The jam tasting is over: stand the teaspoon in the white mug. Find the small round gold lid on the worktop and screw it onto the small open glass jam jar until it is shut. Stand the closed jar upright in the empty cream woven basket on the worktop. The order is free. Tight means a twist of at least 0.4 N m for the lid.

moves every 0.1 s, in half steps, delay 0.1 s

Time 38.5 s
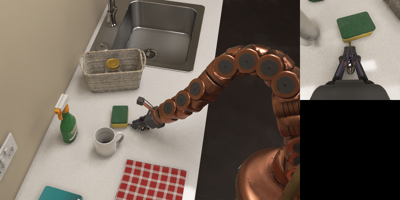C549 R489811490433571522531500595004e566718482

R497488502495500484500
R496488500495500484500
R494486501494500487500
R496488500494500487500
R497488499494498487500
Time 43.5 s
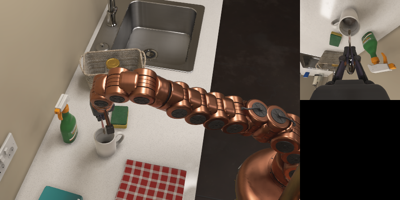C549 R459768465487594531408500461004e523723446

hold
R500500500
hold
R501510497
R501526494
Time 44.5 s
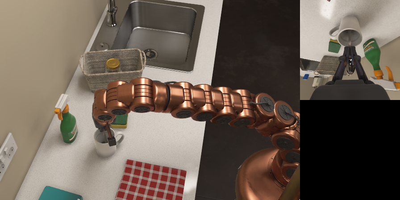C549 R461782462487594532408501461004e527722446

R504544495
R502532496
R504526495
R502516496
hold
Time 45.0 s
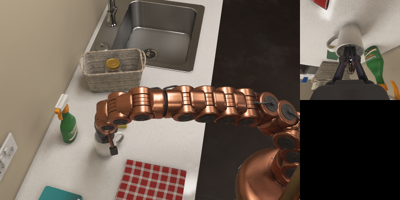C549 R462793461487594531408500461004e528724444

hold
hold
R500500500500500500512
hold
hold
hold
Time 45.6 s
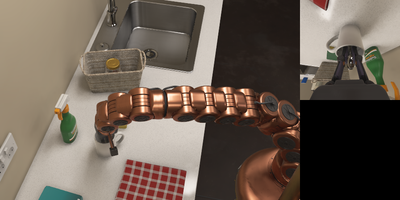C549 R461793461487594531408500461015e528724443

hold
hold
R503480493
R505460490
R508444486
R510440487
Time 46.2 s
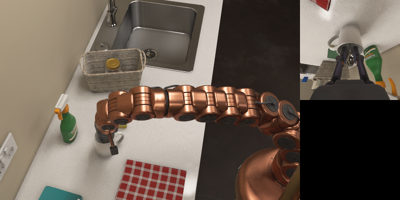C549 R462789460487594531408500461018e529722443

R517434485
R521426485e518450480
R521422485e519446477
R523424484e520452479
R519438488e514466484
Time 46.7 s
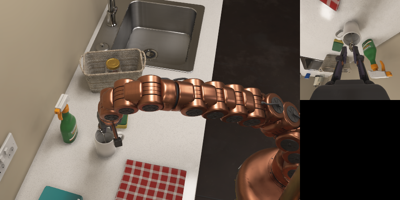C549 R466770455486594531408499461018e534710438

R515456491e507478489
R507480496
hold
hold
hold
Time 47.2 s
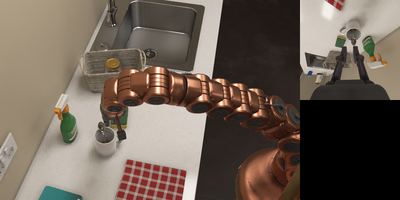C549 R469759453487594531408500461018e536704436

hold
hold
hold
hold
hold
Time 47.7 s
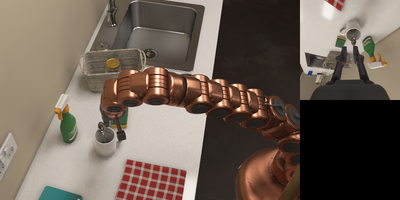C549 R469760453487594531408500461018e536704436

hold
hold
hold
hold
hold
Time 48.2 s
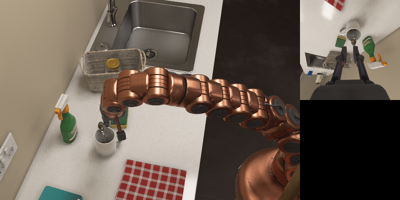C549 R469760453487594531408500461018e536704436

done
